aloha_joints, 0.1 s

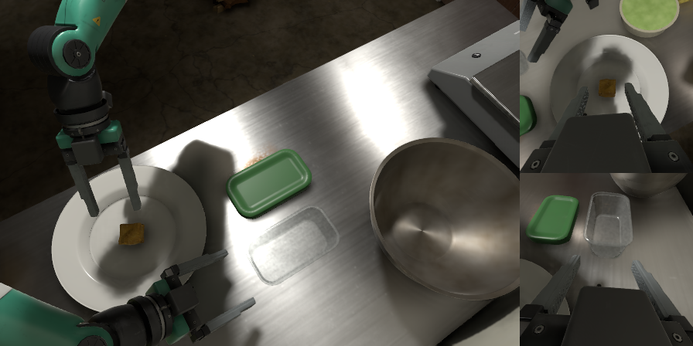R joints 14 -20 74 74 -46 -109, 242 -90 58, 60 55 -57, 67 -74 0, 80. L joints -102 -32 112 -24 -52 44, 30 -20 112, 21 -54 -82, -93 -36 0, 56. Torso joints 563. Base. Camera 282 -172 680, -5 41 -91, 98 19 3
[-1.785, -0.565, 1.959, -0.411, -0.906, 0.760, 0.70, 0.250, -0.349, 1.289, 1.289, -0.794, -1.898, 1.00, 0.563, 0.000, 0.000, 0.000]

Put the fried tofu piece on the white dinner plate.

done
